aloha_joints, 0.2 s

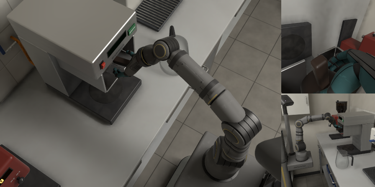R joints 67 -7 51 88 36 60 -140, 524 -27 316, 81 -32 -50, 5 88 -47, 61, tips 12 2 104, 18 76 105, 3 76 106. Torso joints 519. Camera 125 445 1238, 27 -38 -88, -84 -54 -2
[1.161, -0.122, 0.889, 1.538, 0.632, 1.046, -2.448, 0.76, 0.012, 0.002, 0.104, 0.018, 0.076, 0.105, 0.003, 0.076, 0.106, 0.519]

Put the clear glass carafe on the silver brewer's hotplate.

[1.184, -0.217, 0.705, 1.651, 1.006, 1.203, -2.666, 0.76, 0.013, 0.002, 0.104, 0.018, 0.076, 0.105, 0.003, 0.076, 0.106, 0.519]
